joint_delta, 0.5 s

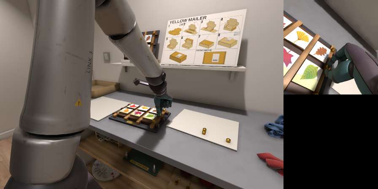R joints -5 17 5 108 2 18 -5, 551 106 872, 0 0 -100, 98 22 0, 3, tips 15 33 124, 16 58 126, 6 45 63, -10 43 56, -22 42 51. Torso joints 529. Base. Camera 46 -220 1153, 71 64 -30, 67 -75 -1

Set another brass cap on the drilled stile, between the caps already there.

R500505500503500492499497t502510497i501490496m500500500r500500500l501499500 B500500500
